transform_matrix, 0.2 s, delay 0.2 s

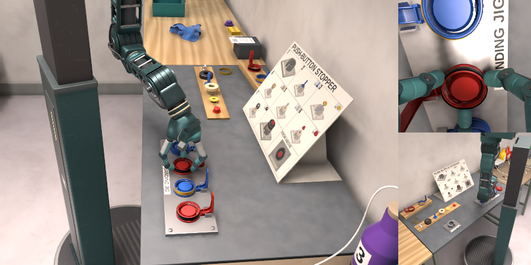R 115 -255 830, 0 0 -100, -49 87 0, 52, tips 0 -36 151, 29 17 151, -29 17 151. Base. Camera -290 -1005 1486, 43 72 -54, 87 -49 5
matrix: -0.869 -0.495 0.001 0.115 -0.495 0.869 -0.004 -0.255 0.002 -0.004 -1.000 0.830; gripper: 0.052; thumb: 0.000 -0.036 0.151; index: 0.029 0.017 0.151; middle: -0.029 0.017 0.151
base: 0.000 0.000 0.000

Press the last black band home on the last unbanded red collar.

matrix: -0.869 -0.495 0.001 0.115 -0.495 0.869 -0.003 -0.254 0.000 -0.003 -1.000 0.813; gripper: 0.036; thumb: 0.000 0.000 0.133; index: -0.013 -0.007 0.122; middle: 0.013 -0.008 0.121
